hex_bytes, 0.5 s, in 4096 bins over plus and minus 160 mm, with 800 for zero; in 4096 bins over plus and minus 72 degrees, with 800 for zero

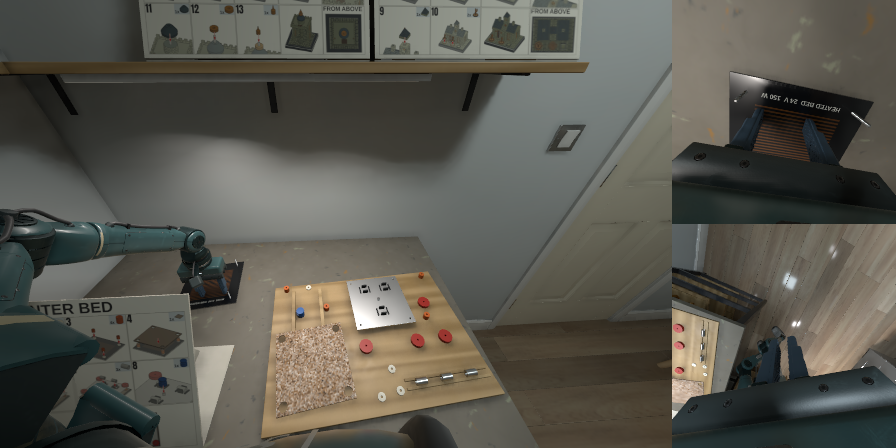R 526 311 -1, 1 100 0, 65 -1 -76, 12. L -386 578 454, 0 100 0, -99 0 -17, 55. Base. Camera 594, 0 58 82, 100 0 0

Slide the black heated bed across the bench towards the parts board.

800800800800800800E479E65F27FE8007FF8647E5800800800
